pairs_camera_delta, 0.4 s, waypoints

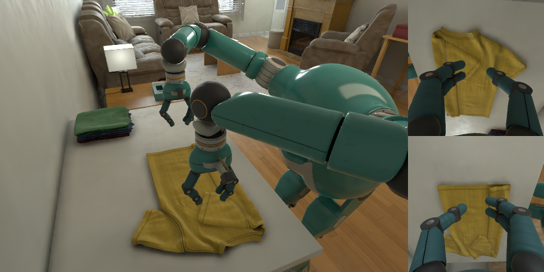R -86 -52 828, 1 82 57, 93 -22 31, 33, tips 0 -25 145, 12 25 146, -12 25 146. L 14 135 550, 1 83 56, -93 21 -30, 38, tips 0 28 145, 12 -27 147, -12 -27 147. Base. Camera 555, 0 -83 -56

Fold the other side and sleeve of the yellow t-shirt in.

R: position x=-85 y=+68 z=+5 rotation rx=+0.0 ry=-0.1 rz=+0.2 grip=+2 thumb thumb_x=+0 thumb_y=-2 thumb_z=+0 index index_x=+0 index_y=+1 index_z=+0 middle middle_x=+0 middle_y=+1 middle_z=+0 | L: position x=-138 y=+60 z=+16 rotation rx=+0.0 ry=-0.1 rz=+0.2 grip=+2 thumb thumb_x=+0 thumb_y=+1 thumb_z=+0 index index_x=+0 index_y=-1 index_z=+0 middle middle_x=+0 middle_y=-1 middle_z=+0 | base forward=+0 left=+0 turn_left=+0.0
